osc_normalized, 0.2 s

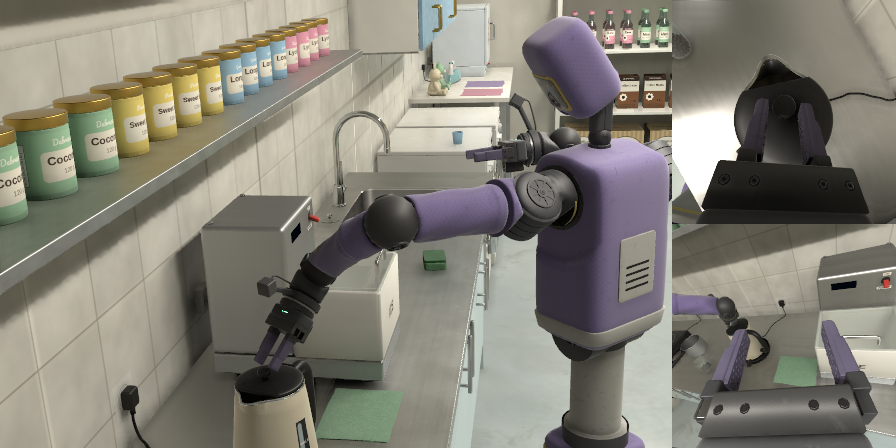R 307 22 1417, 48 87 -7, 86 -49 -16, 68. L 231 550 1168, -14 70 -70, 98 19 -1, 28. Camera -933 1123 1807, 81 -50 -30, -54 -84 -5

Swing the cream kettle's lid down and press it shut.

[0.000, 0.000, 0.000, 0.000, 0.000, 0.000, -1.00, 0.026, -0.099, 0.178, 0.000, 0.000, 0.000, -1.00]
